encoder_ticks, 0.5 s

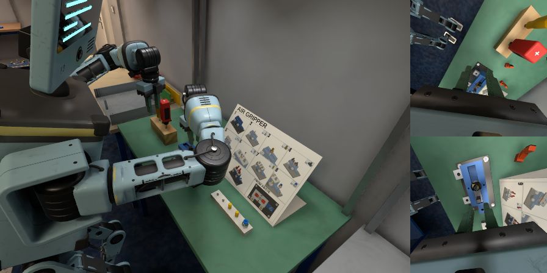R joints 107 17 -78 90 -93 100 -18, 493 -41 1021, -1 1 -100, 100 1 -1, 23. L joints 122 37 -79 116 106 -102 13, 398 135 1115, 0 0 -100, 93 36 0, 34. Torso joints 454. Base. Camera 109 -680 1578, 46 67 -58, 84 -54 3
3264,2241,1157,3073,985,3189,1840,23,3439,2465,1145,3364,3257,893,2194,34,454,0,0,2048

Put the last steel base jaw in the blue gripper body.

3264,2238,1156,3066,985,3188,1837,23,3437,2467,1145,3362,3256,893,2190,34,454,8,13,2037
